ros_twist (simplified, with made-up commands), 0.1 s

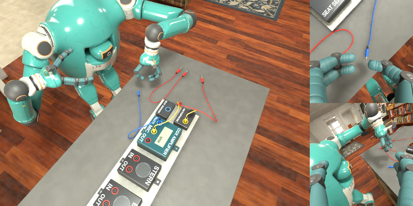R 301 -175 263, 0 99 -13, 92 -6 -40, 126, tips 0 -75 146, 12 74 147, -12 74 147. L 426 64 110, 4 -24 -97, -50 -84 19, 22, tips 0 20 130, 12 -18 131, -12 -19 130. Base. Camera 948 -368 849, -43 40 -81, 67 74 1

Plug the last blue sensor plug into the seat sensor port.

right_twist: {linear: {x: 0.000, y: 0.000, z: 0.000}, angular: {x: 0.00, y: 0.00, z: 0.00}}
right_gripper: {position: 0.126}
right_thumb: {thumb_x: 0.000, thumb_y: 0.000, thumb_z: 0.000}
right_index: {index_x: 0.000, index_y: 0.000, index_z: 0.000}
right_middle: {middle_x: 0.000, middle_y: 0.000, middle_z: 0.000}
left_twist: {linear: {x: -0.057, y: -0.087, z: -0.113}, angular: {x: 0.85, y: 0.37, z: -0.41}}
left_gripper: {position: 0.021}
left_thumb: {thumb_x: 0.000, thumb_y: 0.000, thumb_z: 0.000}
left_index: {index_x: 0.000, index_y: 0.000, index_z: 0.000}
left_middle: {middle_x: 0.000, middle_y: 0.000, middle_z: 0.000}
cmd_vel: {linear: {x: 0.000, y: 0.000}, angular: {z: 0.00}}
